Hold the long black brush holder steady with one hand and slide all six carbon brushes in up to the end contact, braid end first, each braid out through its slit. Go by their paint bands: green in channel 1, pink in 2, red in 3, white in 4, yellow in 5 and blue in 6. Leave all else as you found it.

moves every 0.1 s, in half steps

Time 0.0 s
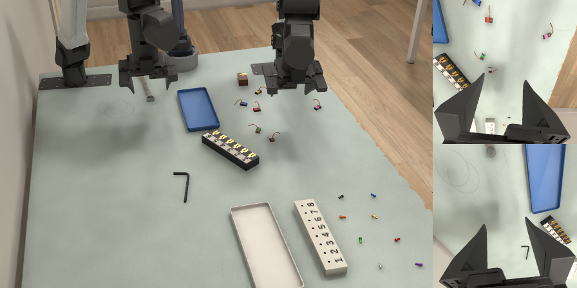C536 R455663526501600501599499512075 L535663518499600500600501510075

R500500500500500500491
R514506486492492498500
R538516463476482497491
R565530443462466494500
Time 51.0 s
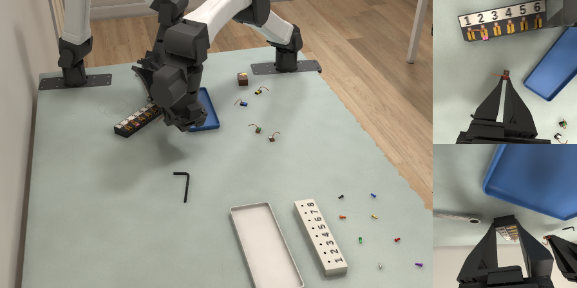C536 R457684546467584456581501441039 L461680518477596514577509563009

L408500549518444512500
L431490529508462512500
L451484513
hold
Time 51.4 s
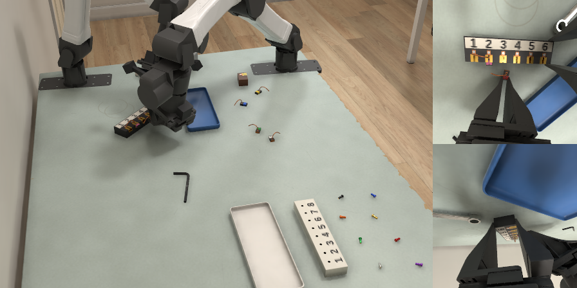C536 R457684546467584456581501441039 L453682524474595516565505576009

L477478498
hold
hold
hold
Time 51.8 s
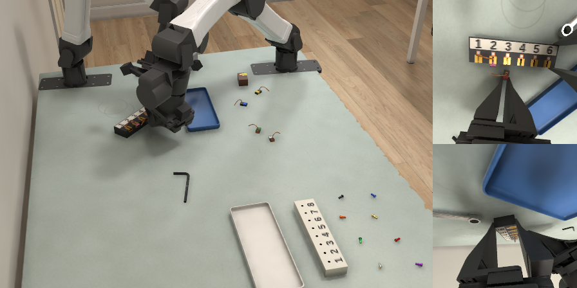C536 R457684546467584456581501441039 L452682523473595515563506577009

L486474504
L483474507497496509500
L478472510498496511500
L473472518
L470470520499500513500
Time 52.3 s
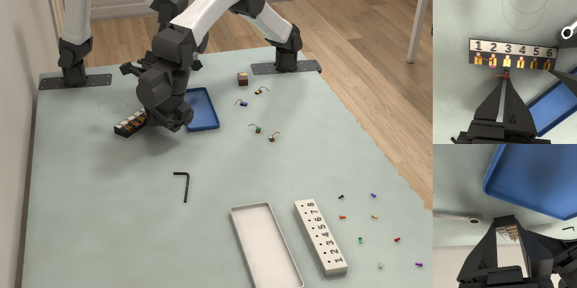C536 R457684546467584456581501441039 L451682524472595515562506578009

L470470520
L474470515500502512500
L479472512
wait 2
L468486506502500513500
L460496500
L455500494
L453502490500498514500
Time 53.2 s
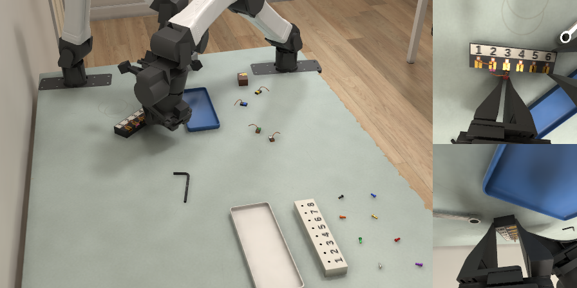C536 R457684546467584456580501441039 L450682525471594515562507578009

L452502489
L455504494499498513500
L458496499499496513500
L459486503498494511500
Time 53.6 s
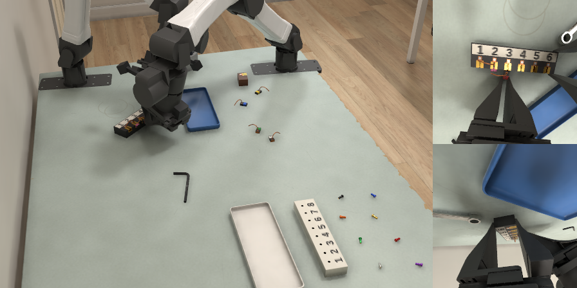C536 R457684546467584456580501441039 L449682525471595515561506579009

L465478509493490504500
L470474513488486500500
L469472518485484495500
L469468518482484495500
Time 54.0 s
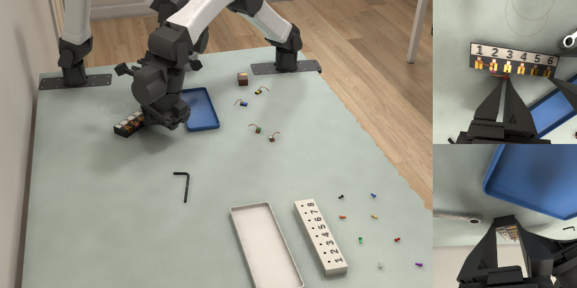C536 R457684546467584456580501440039 L449683525474596512558506582009

L472468523487486494500
L475472528492490496500
L471474529498494501500
L464476529503496508500
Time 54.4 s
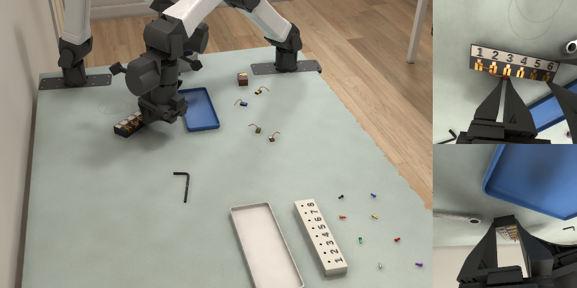C536 R457684546467584456580501440039 L448682526479597506554506584009

L459482525
L454488521503502512500
L451490520
hold
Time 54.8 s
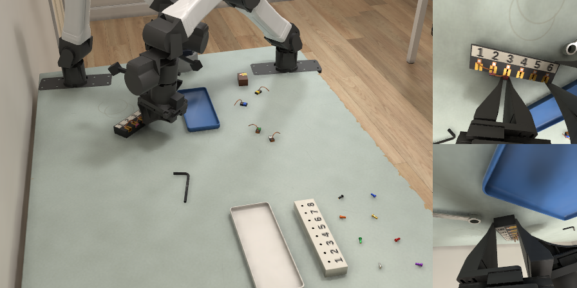C536 R457684546467584456580501440039 L448682527479598506552506585009

hold
L453488519503504515510
L454488518504504514508
hold
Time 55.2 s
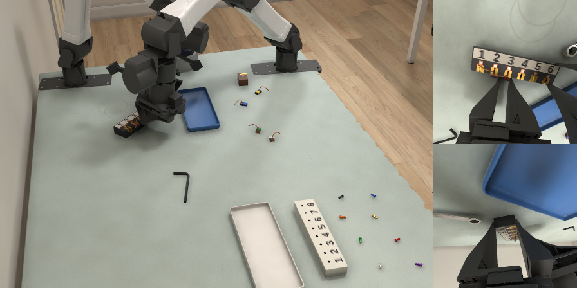C536 R457684546467584456580501440039 L447682527479598505552507585017

hold
L473488510504504514500
L498484494505504516500
L513482484505504518500
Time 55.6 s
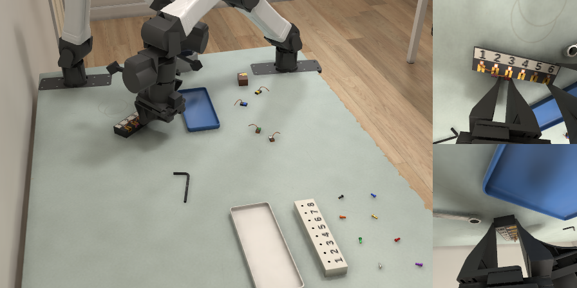C536 R457684546467584456580501440039 L447682526478598505552508585017

L523480480507504522500
L525484479506504520500
L522484483504504517500
L514480488
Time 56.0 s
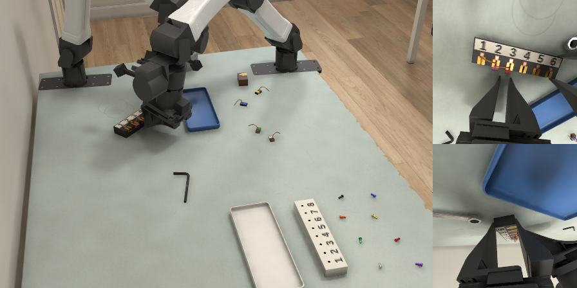C536 R457684546467584456580501440039 L451683523473596509552506585017

L504476495499504513500
hold
hold
hold
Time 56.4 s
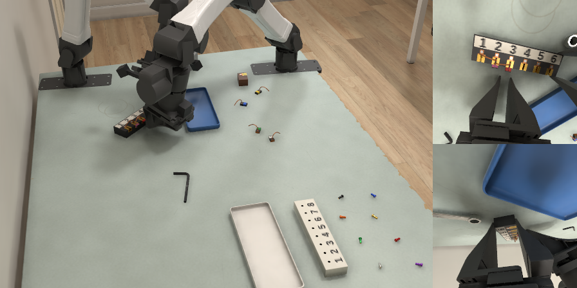C536 R457684546467584456580501440039 L451683523472595510553506585017

L496474498496502508492
hold
L496476498496502508496
hold
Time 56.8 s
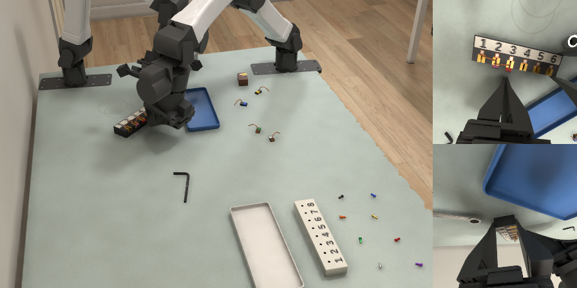C536 R457684546467584456580501440039 L451683523472595510553507585002

L496476498496502508497
hold
L490476507498502508500
L475474521500506512500
L465470530502506513500
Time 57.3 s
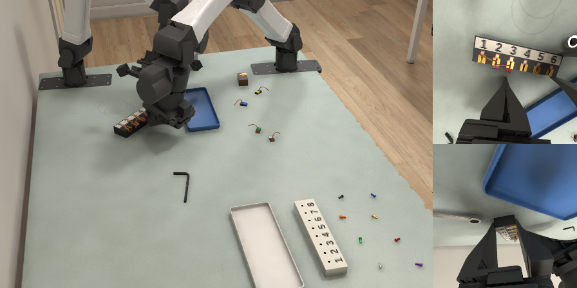C536 R457684546467584456580501440039 L450682524471595511553507584000

L460468531503506515500
L463468527503504515500
L468468521
L486472507501500509500
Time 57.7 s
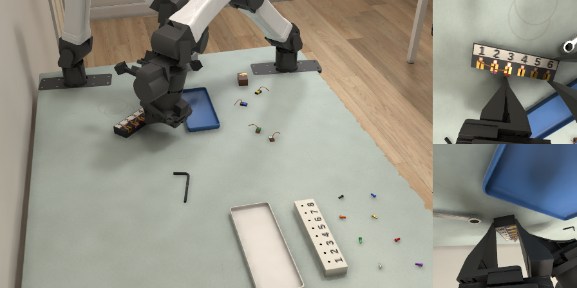C536 R457684546467584456580501440039 L448682526469594512554507584000

L505478497499498506500
L516480492498498504500
L516482492
hold
L508480494498500504500
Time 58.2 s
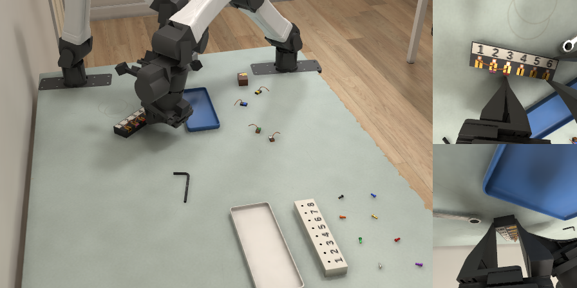C536 R457684546467584456580501440039 L450683525470595512553506584000

hold
hold
L506466491496500505526
L514456486495500503500
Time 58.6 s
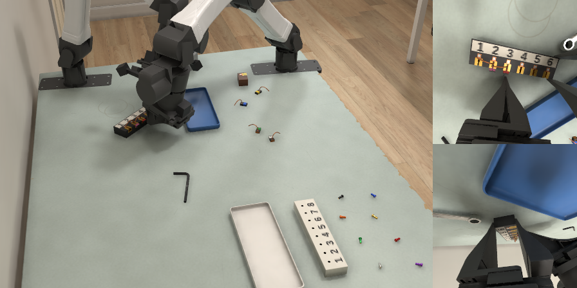C536 R457684546467584456580501440039 L451683525470595512553506585002

L535456484494498499500
L560458482493496493500
L590452477489492491500
L619450474486488486500
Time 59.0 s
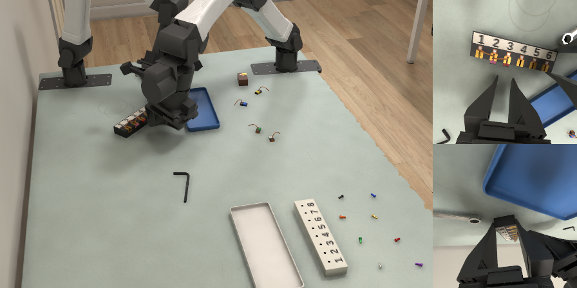C536 R457684546467584456580501440039 L453681523471595512552505585026

L651458475482484483500
L672468470480480480500
L686476473478478478500
L690484473476478478500
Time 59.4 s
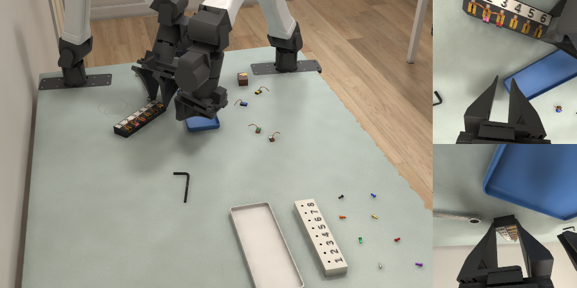C536 R457684546467584456580501441039 L475676520478597505544505590026

L690492473477478477500
L690502475479478475500
L680508479482478476500
L669514484483480478500
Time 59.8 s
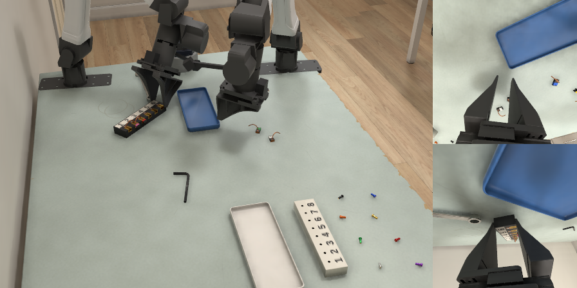C536 R457684546467584456580501441039 L500676518487599497533507594026

L642516490487482480500
L611516494487486484500
L575512494490492488500
L543508493
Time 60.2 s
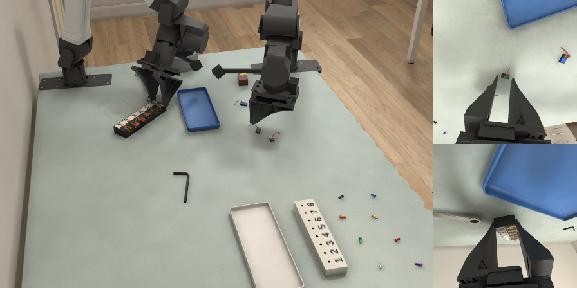C536 R457684546467584456580501441039 L516679517494600494524507597026

hold
hold
L507494496
hold
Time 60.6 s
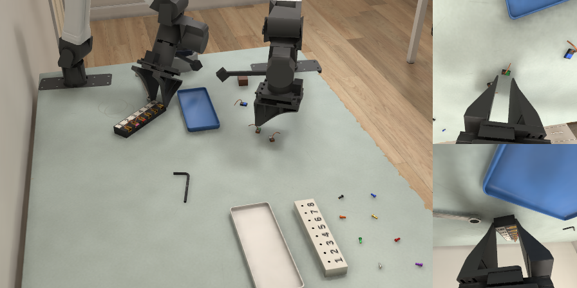C536 R457684546467584456580501441039 L519680517497600493524508597026

L506496498
L506514498499502498500
L508532497501502497500
L507544500
L508552504502502496500
